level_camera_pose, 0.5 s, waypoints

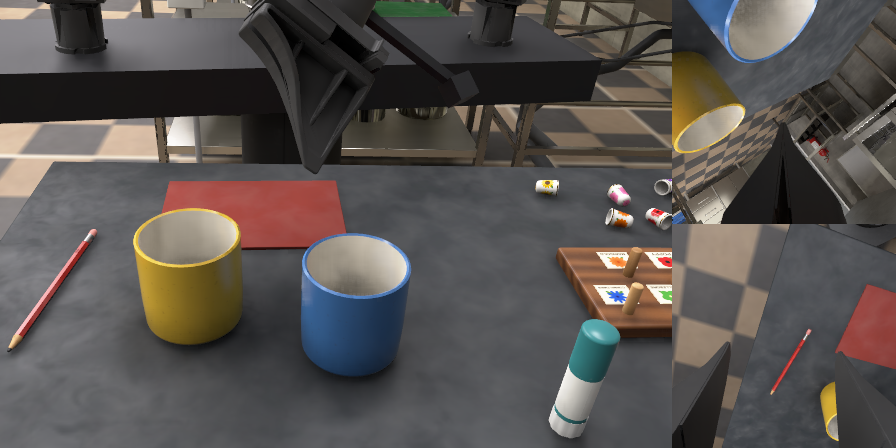R -308 130 598, -1 100 1, 96 1 29, 75. L -5 216 425, -38 58 -72, 47 -55 -69, 0. Camera 374, 3 54 84, 100 -5 0
R423533400499600501596501529075 L499554356462558428547445431000

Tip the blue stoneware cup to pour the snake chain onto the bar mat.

R423533399 L501554355453560436548456424030
